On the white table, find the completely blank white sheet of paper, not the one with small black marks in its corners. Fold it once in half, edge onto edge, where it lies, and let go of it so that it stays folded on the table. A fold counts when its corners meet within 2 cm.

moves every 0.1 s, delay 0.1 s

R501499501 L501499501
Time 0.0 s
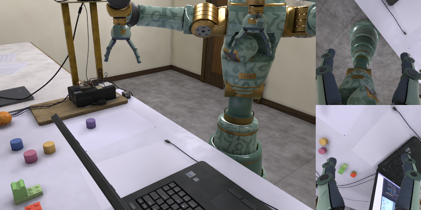C523 R475544438500600500598500481083t500451596i500549597e475518499 L562536426500600500402500519083t500550596i500451597e624503415

hold
R501499500500502499500
R500500498500506498500
R498502495499509497500
R496503493499513496500
R495505491499516495500e499499492
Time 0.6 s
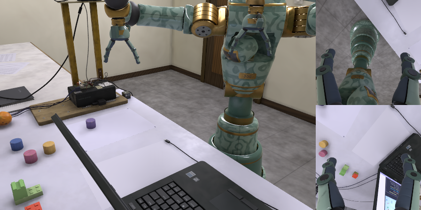C523 R474544437504600500596496472083t500451596i500549597e475517498 L562536426500600500402500519083t500550596i500451597e623503415

R494506488499519494500e499501489
R494509486500523493500e499503487
R493511485500525491500e500502485
R493514484500527490500e499504485
R492517483501530489500e500506484
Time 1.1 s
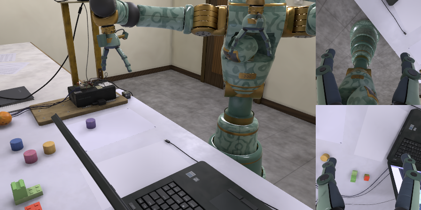C523 R470549429516599495576484437083t500450596i500549597e475518492 L562536426500600500402500519083t500550596i500451597e623503415

R492521483502531488500e501510483 Le499500500
R492525484502532487500e501513484 Le499500500
R491529487503534486500e502515485
R491531490504534486500e502517486
R490533493505534486500e503522488
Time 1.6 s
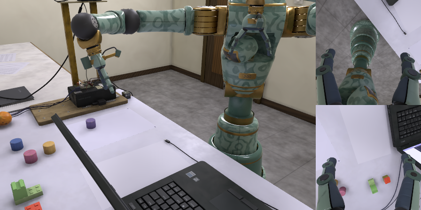C523 R465563420534593485522477405083t500450596i500549597e476525485 L562536426500600500402500519083t500550596i500451597e624503416

R490535497506533486500e503522489
R490536502507532486500e504521493 L502500501
R490534505506530488500e503520496
R490533508506528489500e503518497
R491529510506524490500e504517498
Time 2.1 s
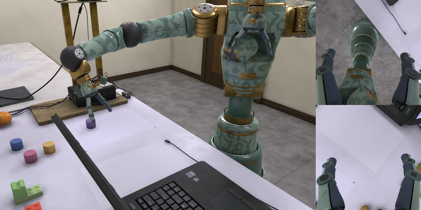C523 R459582419543586472461490409083t500450596i500549597e477535483 L562536426500600500402500519083t500550596i500451597e624503416

R493525510506521492500e504516498
R495520510505517494500e503513499
R496514509503512496500
R498507506501507498500
hold
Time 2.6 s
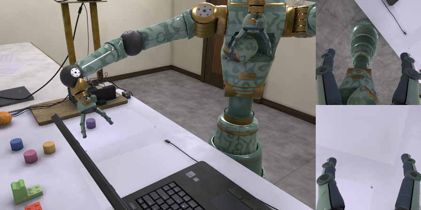C523 R455593424543583465433503426083t500450596i500549597e478541484 L562536426500600500402500519083t500550596i500451597e624503416

R502499501
hold
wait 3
R502498502
R503497502
hold
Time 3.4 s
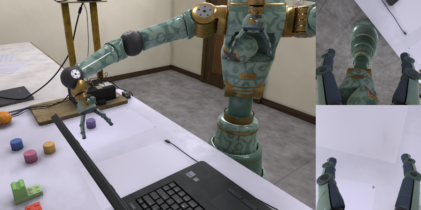C523 R455593424543583465433504426083t500450596i500549597e478540485 L562536426500600500402500519083t500550596i500451597e624503416

R502498502500500500500
hold
R502499501
L499501501499501501500
L490509502496505503500
L478519502492510506500
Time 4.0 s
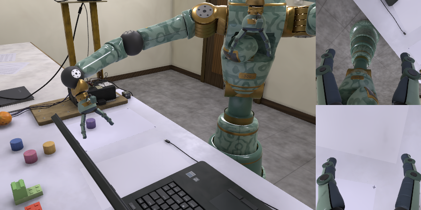C523 R456593424543583465433504426083t500450596i500549597e478540485 L560537426498600498402499522083t500550596i500451597e622504415

L466530502487515509500
L459537502484518511500
L458541503484519511500
L459543503484519511500
L460545502484519512500
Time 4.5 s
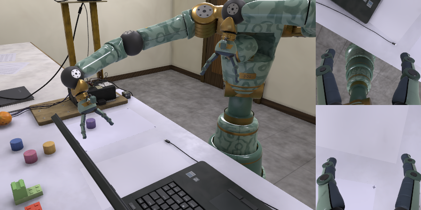C523 R456593424543583465433504426083t500450596i500549597e478540485 L539557426476594476415492552083t500550596i500451597e608513415

L463547502484519512500
L466549502484518511500
L470550501484518511500
L475546501486516510500
L481538501488513509500
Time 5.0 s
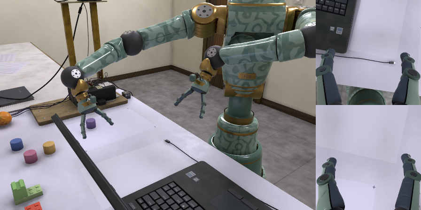C523 R455593424543583465433504426083t500450596i500549597e478540485 L520583427449578464438496579083t500550596i500451597e598530419

L487529501491510507500
L492520501494507504500
L497510501497504502500
hold
L501499500
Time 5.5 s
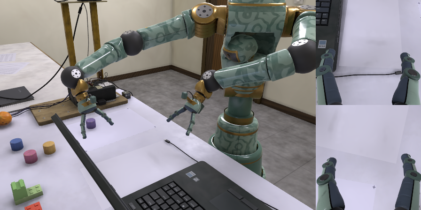C523 R456593424543583465433504426083t500450596i500549597e478540485 L516593427440571463448500585083t500550596i500451597e596538421

hold
R502499501 L501499501
R502505501e502513497 L501505501e502514500
R502513501e503526497 L501513501e506532500
R502521502501500500500e504533497 L501521500e507542501
R502525502e504534495 L501525500e505543502
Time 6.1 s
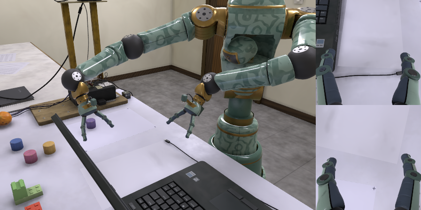C523 R456599424544583465433504426083t500450596i500549597e479549485 L516598427440571463448500585083t500550596i500451597e598549421

R502523501e503532496 L502524500e504538502
R502520501e503530497 L502521501e503534501
R501517501e502528498 L501517501e502532501
R501511501e501525500 L501511501e502528500
R502502501e501516499 Le501516500
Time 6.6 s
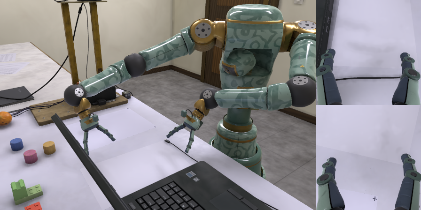C523 R456609424544583465433504426083t500450596i500549597e480564485 L516609427440571463448500585083t500550596i500451597e600567422

R502498502499500500500
R502498502
hold
hold
R504508501 L503509501
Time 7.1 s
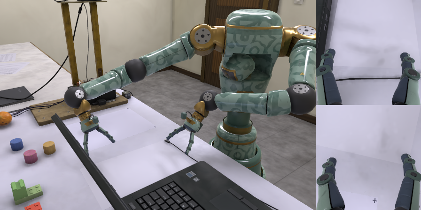C523 R456609424544583465433504426083t500450596i500549597e480566485 L516609427440571463448500585083t500550596i500451597e601568422

R507516500501500500500 L505519500
R507519500 L505522500500499500500
R504518501 L504520500
R503514501 L503515501
R503508502499500499500 L502511501
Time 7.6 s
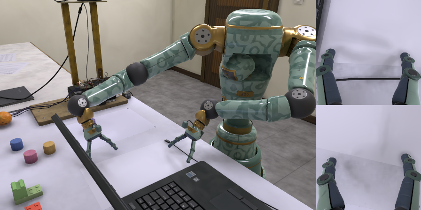C523 R457618424544583465433505426083t500450596i500549597e482569483 L517618426440571463447500585083t500550596i500451597e602573424

R506504504496500495500
R508502507493500492500
R510501507491501490500
R510501507491501490500i500494503
R507500505495500493500i500493503
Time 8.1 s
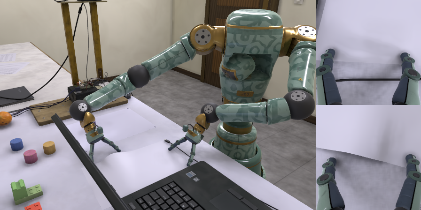C523 R460619426552573456433504426083t500450596i500554594e483572486 L517619426440571463447500585083t500550596i500450597e602574424

R504500503i500492504
R503500502500500499500i500490504
Ri500490504
R502500501i500489504
Ri500489504
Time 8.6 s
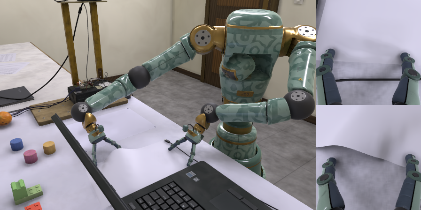C523 R461619426555569453433504426083t500450596i500553595e484573487 L517619426440571463447500585083t500550596i500450597e602574424

Ri500489504
Ri500488504
R503500501501501499500
R505501500499507498500i500488504
R508501499497514496500i500488504 L501502500500500500500i500501501
R509501498496517495500i500488504
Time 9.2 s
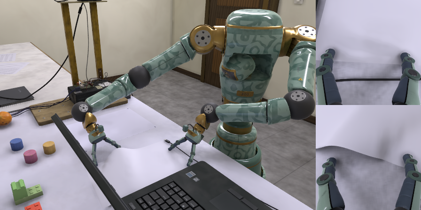C523 R462619426552568448428503431083t500450596i500551596e484574492 L517619426440571463447500585083t500550596i500450597e602574424

R508501497496518495500i500488504
R508501496495518495500i500488504
R508501496495518495500 Li500501500
R507501496496519495500
R506500495496517496500i500490503
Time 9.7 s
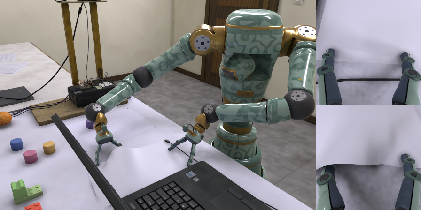C523 R465619423537558427410503457083t500450596i500548597e487578503 L517619426440570462447500585083t500550596i500451597e602574424

R503496494495507503500i500491503
R498491493494498510500
R496488492493493514500i500499501 Lt500499501
R496488493493492515500t500503500i500504498
R498489494494492515500t500504501i500501499
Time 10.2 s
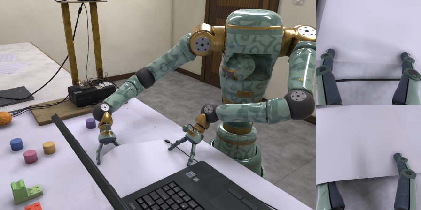C523 R464616419526553420409487461079t500451596i500541600e488580504 L517619426440570463447500585083t500550596i500451597e602574424

R499490495494492516500t500509503i500492501
R500492496494491516500t500513503i500483501
R500492496493491515500t500507502i500491501e499499497 Lt500499500
R500493496493492515500t500499497i500506496
R500494497494492516500t500496497i500509497
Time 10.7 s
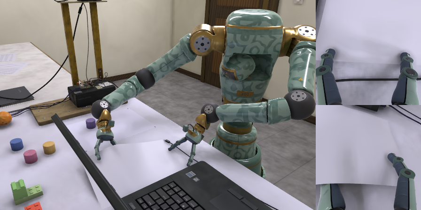C523 R463612416524551417424457452057t500463600i500530600e488579503 L517619426440570463447500585083t500550597i500451597e602574424

R501494497494492516500t500499497i500507497
R500495497493492516500t500504499i500500499 Li500502501
R500496498493492515500t500507500i500497499
R500496498494492515500t500507500
R500497498494492515500t500504500i500496500
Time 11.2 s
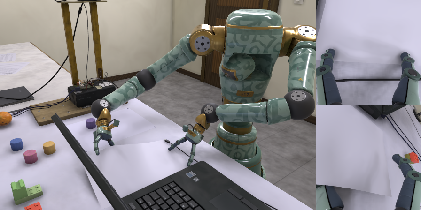C523 R462610414522547415447433448060t500465597i500536597e489581502 L517619426440570463447500585083t500550596i500451597e602574424

R500498498494492516500t500507500i500495500
R499498499493492516500i500495500 Lt500498500
R499498499493492515500t500507500i500490500
R498499499494492515500t500505500i500495500
R498500498494492516500t500506500i500495500
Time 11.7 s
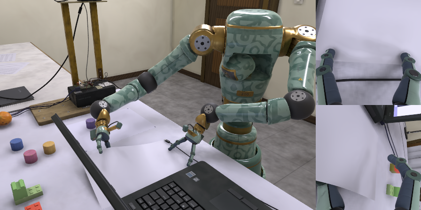C523 R461609413522543413477416452043t500474597i500528597e491584500 L517620426440570462447500585083t500550596i500450597e602574424

R498500498494491516500i500495500
R497500499494491515500t500505500i500495500 Lt500498501
R496500499493492515500t500505500i500495500
R496501498493492516500t500505500i500495500
R496502498494492516500t500506500i500495500
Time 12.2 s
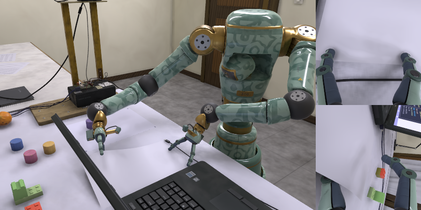C523 R459610412524540411509408461029t500481597i500521597e492585495 L517620426440570462447500585083t500550596i500450597e602574424

R496501499494492515500t500506500i500490500 Lt500498502
R497501500496495509500t500505500i500495500
R499501501t500506500i500494500
R500501502t500505500i500494500 Li500502501
R500501502
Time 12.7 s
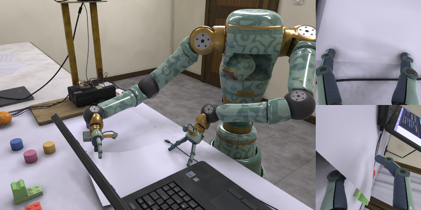C523 R457611411526538411527409469010t500491597i500512597e492585492 L517619426440570463447500585083t500550597i500451597e602574424

Rt500502499i500497499
Rt500507497i500491496 Lt500498500
Rt500501500i500498500
Rt500503501i500497501
R501499501t500503501i500498501
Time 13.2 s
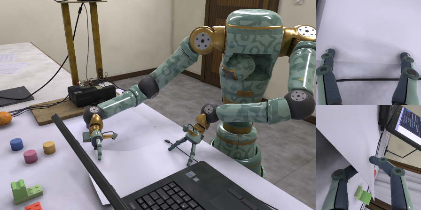C523 R457611411526538411527409469001t500495596i500506596e492585492 L517619426440570463447500585083t500550596i500450597e602574424

Rt500504500i500496500
Rt500506500i500494500
R501499501
Rt500506499i500492499
Rt500506497i500492497 Li500503501
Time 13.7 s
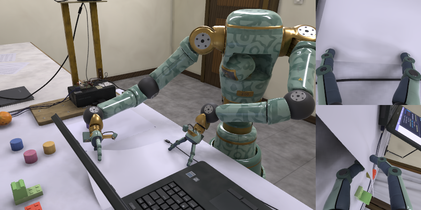C523 R457611412526538411527409469000t500496599i500506599e492585492 L517619426440570462447500585083t500550596i500450597e602574424

Rt500511494i500485493
Rt500516491i500479488
Rt500518491i500478487
hold
Li500503501
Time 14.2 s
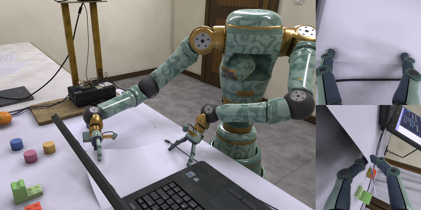C523 R457611412526538411527409469000t500496598i500506599e492585492 L517620426440570462447500585083t500550596i500450597e602574424

hold
hold
hold
hold
R502497501497497504500t500514493i500481490
R503494502493494507500t500512494i500484492
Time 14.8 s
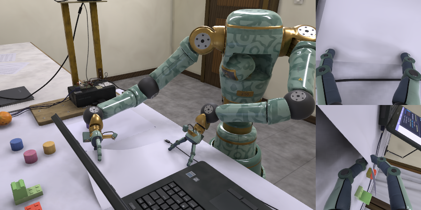C523 R457611412526537411528409470000t500497598i500506599e492585492 L517620426440570463447500585083t500550596i500450596e602574424

R504492503491492509500t500510495i500486494 Li500504501
R505492503490490511500t500509496i500488495
R505491503489489512500t500508496i500489495
R505491503488490511500
R505491504488490511500t500507497i500490496 Li500504502
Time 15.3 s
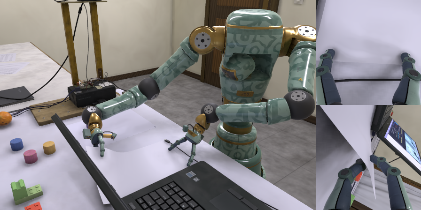C523 R459608413535527410548413492000t500497598i500506599e493586490 L517620426440570463447500585083t500550596i500451596e602574424

R506491504489489511500i500491496 Lt500497502
R506491504490489512500
R506492504491489513500i500491497
R506492504492489513500t500506497 Lt500497501
R507492504494489514500i500492497
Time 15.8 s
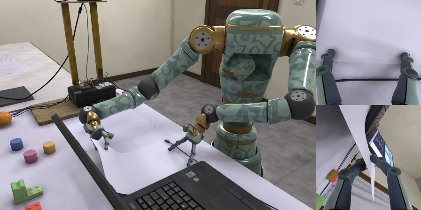C523 R462603415549519415566428522000t500497598i500506599e492584488 L517619426439570463447500585083t500550597i500451597e602574424

R507492505495490515500
R507492506497490516500
R508493506498490516500 Li500504502
R509494506499490516500
R508494505500491517500e495494510
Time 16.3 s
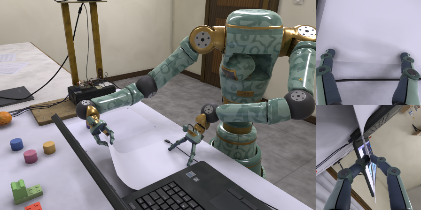C523 R465600417557528423577448537000t500497598i500506599e490583490 L517619426440570463447500585083t500550597i500451597e602574424

R508494506501492517500
R509494506501493517500
R509495506502494518500
R509496506502495518500
R510497506502495518500
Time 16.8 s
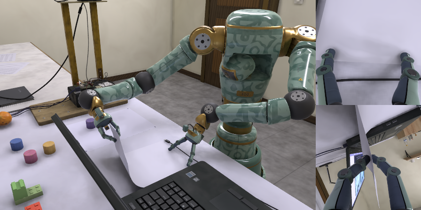C523 R469598420554548431584473547000t500498598i500506599e488580497 L517619426440570463447500585083t500550597i500451597e602574424

R510497507502495518500 Lt500498500
R510497507502496518500
R511498507502497519500
R512499507502498519500
R512500507501499519500 Lt500498501
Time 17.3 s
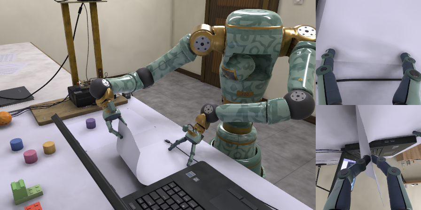C523 R474598423539567437585500553000t500498598i500506599e488579506 L517620426440570462447500585083t500550596i500451597e602574424

R512501507500500519500
R512502507499500519500
R512503508499500518500
R512504508498501518500
R513505507498502519500
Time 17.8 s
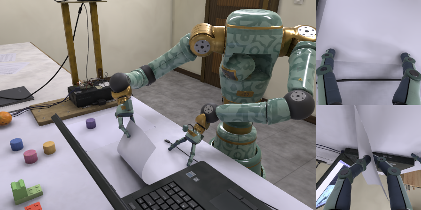C523 R479600427515576437580529553000t500498598i500506599e491580514 L517620426440570462447500585083t500550596i500451597e602574424

R513506507497502519500 Lt500497502
R512508508497501519500 Lt500496502i500504501
R512509508497501518500
R513509507496502518500 Li500504501
R513510508495501519500
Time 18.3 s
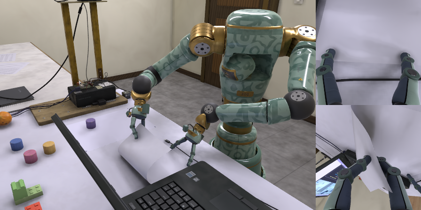C523 R486604431484572432565560548000t500499597i500507599e499584522 L517619426440570463447500585083t500550596i500451596e602574424

R514511509495500519500
R516513510495498518500
R519513512494496516500
R520511513494494512500
R519510513494492508500
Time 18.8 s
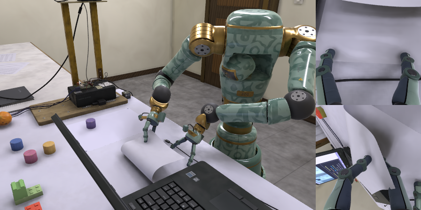C523 R493610435469558425543579543000t500499597i500507599e513589532 L517619426440570463447500585083t500550596i500451596e602574424

R516508511495492505500
R514506509496493502500
R509503506498495501500 Li500505502
Re503499502
hold
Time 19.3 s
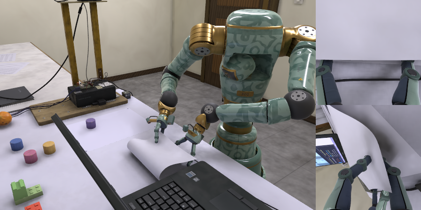C523 R500613440474551418533585542000t500499597i500507599e517586538 L517619426440570463447500585083t500550596i500451596e602574424

Lt500497501
hold
L502501501
L504498502502500501500
L508495505504500502500
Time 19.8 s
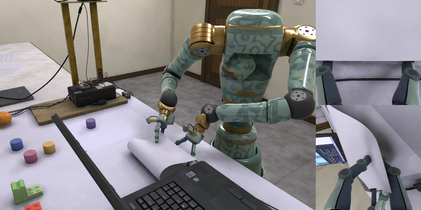C523 R500613440475551418533584542000t500499597i500507599e518586537 L518619427439571463447499585083t500548597i500451597e602574424

L514491508506500503500t500499501i500504502
L518487510507500505500t500502499i500501501
L519484510508500505500i500497499
L518481510508500505500t500502499
L511476506508500505500i500497499
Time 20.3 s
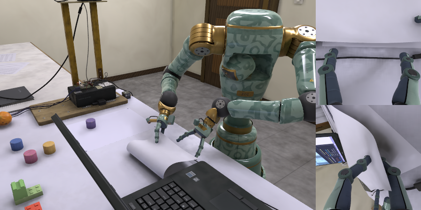C523 R500613440474551418533584542000t500499597i500507599e518586538 L527611432433570474448482584083t500549596i500452598e613574421

L502474500507500505500i500498499
L491479493505500504500
L482487488503500502500
L478498486
L479509488
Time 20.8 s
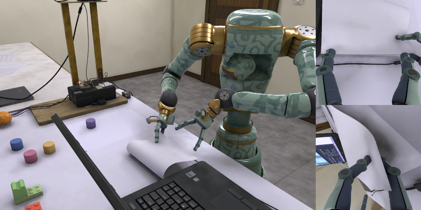C523 R500613440474551418533584542000t500499597i500507599e518586538 L520605427430568478449474582083t500550596i500451597e610569419

L485518491
L492523495
L497521498
L499517500
L500512500
